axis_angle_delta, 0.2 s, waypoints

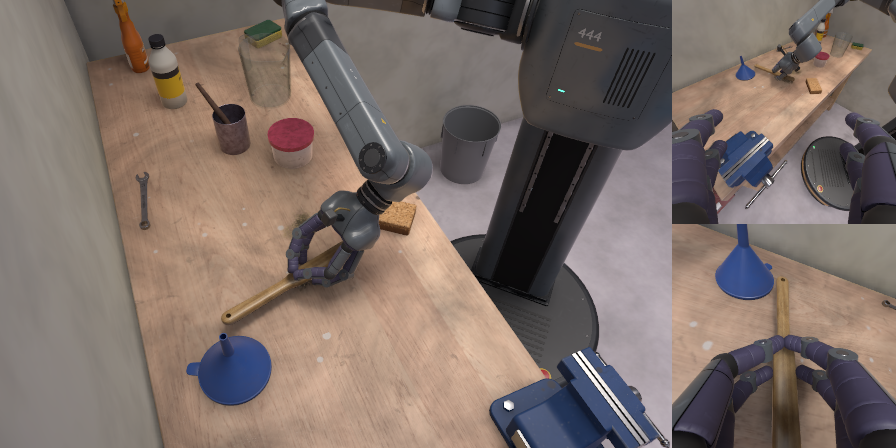R 547 -375 932, 52 -47 -72, -46 -86 23, 0, tips 22 -7 175, 22 9 176, -22 24 176, -22 -24 175. L 508 167 1188, -1 -82 -57, -100 0 2, 151, tips 22 88 176, 22 -88 176, -22 -88 176, -22 88 176. Camera 1034 -61 1747, -57 -29 -77, -44 90 -2

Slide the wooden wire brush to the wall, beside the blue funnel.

right position: 1.3 -3.5 0.0; rotation: -0.08 -0.03 1.00 6.0; thumb: 0.0 0.2 -0.1; index: 0.0 -0.4 -0.1; middle: 0.0 -0.4 -0.1; ring: 0.0 0.4 -0.1
left position: 0.0 0.0 0.0; rotation: 0.97 -0.22 -0.02 0.1
